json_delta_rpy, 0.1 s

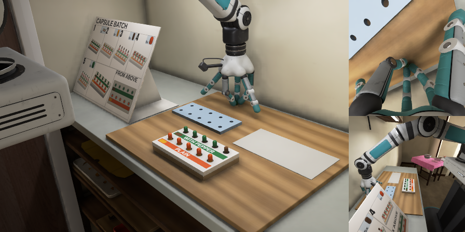R 748 114 28, 0 0 -100, 100 1 0, 9, tips 0 -12 147, 110 -36 132, 7 10 148, -7 10 147, -112 -36 130. Base. Camera 1 -589 451, 53 74 -41, 79 -61 -8

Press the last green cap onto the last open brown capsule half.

{"arm": {"position": {"x": 0.1, "y": 0.4, "z": 0.9}, "grip": 0.00, "index": {"index_x": -2.7, "index_y": 1.0, "index_z": 2.2}}}
